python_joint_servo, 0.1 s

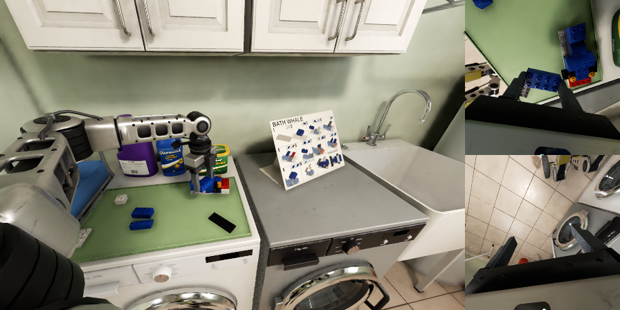R joints -10 107 31 135 -64 92 -129, 279 -292 1088, 0 0 -100, 0 100 0, 110. L joints 100 71 -104 93 93 -86 -61, 436 411 970, -1 0 -100, 99 13 -1, 62. Torso joints 432. Base. Head 36 29. Camera 114 53 1332, 71 52 -48, 59 -81 0
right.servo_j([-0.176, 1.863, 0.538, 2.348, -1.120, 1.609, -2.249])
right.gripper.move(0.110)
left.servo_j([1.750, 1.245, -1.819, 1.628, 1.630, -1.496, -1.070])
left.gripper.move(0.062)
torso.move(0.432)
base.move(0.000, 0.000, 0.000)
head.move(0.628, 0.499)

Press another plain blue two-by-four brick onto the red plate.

left.servo_j([1.719, 1.128, -1.802, 1.463, 1.643, -1.483, -0.962])
left.gripper.move(0.052)
head.move(0.627, 0.499)
